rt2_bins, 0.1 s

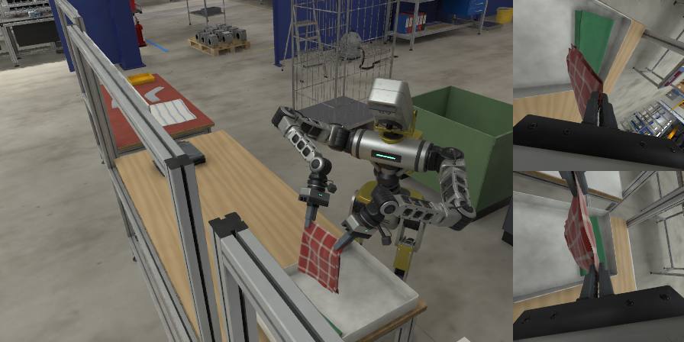R 548 -121 1099, 63 10 -77, 75 -33 57, 4. L 604 11 1098, 36 -52 -77, 76 -32 57, 5. Base. Camera 1543 362 1977, -71 -49 -51, -54 84 -6

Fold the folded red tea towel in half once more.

0 128 128 128 128 128 128 248 128 128 128 128 128 128 246 128 128 128
